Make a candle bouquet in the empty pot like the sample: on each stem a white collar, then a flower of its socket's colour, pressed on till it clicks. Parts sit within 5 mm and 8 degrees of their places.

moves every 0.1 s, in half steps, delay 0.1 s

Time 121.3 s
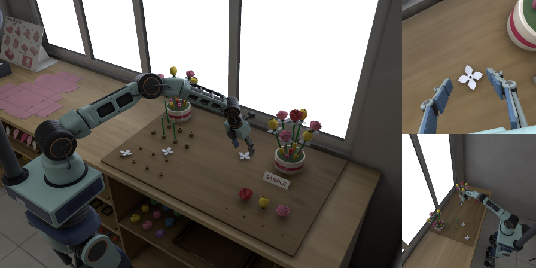C537 R543776584523594524571500430078e452671545

R506524502
R502514501
R501506503
hold
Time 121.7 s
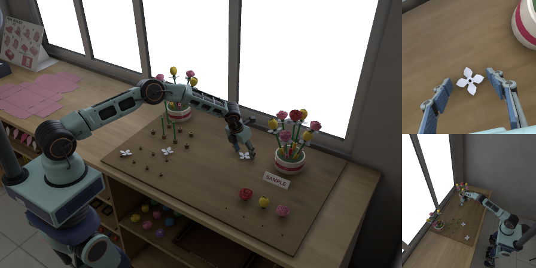C537 R543781584524594524571500430078e452674545

hold
R500500500500500500482
hold
hold
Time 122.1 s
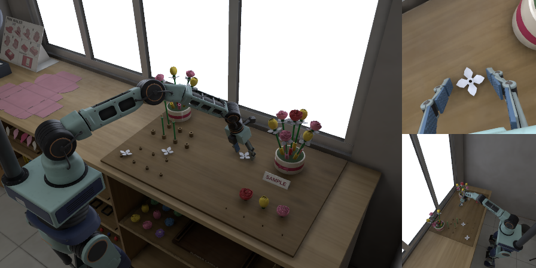C537 R544781585524594524571500430071e452674545

hold
hold
hold
R501492498500500500497
R498482499500500500497
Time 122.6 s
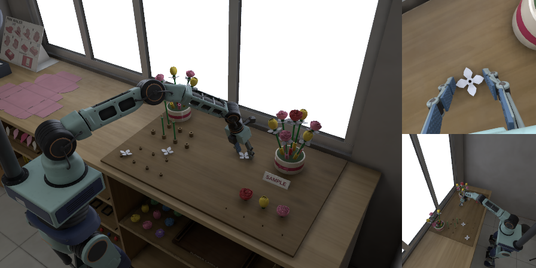C537 R544780585524594524571500430062e452674545

R492466503500500500497
R485454511500498500497
R468446522500494500497
R450444535500492500497e460438526
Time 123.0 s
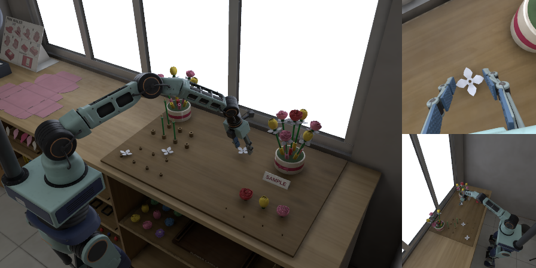C537 R538769588523594525573500432062e449664547

R437444542500492500497
R428444548500492500497
R427448547500492500497
R423450550500490500500
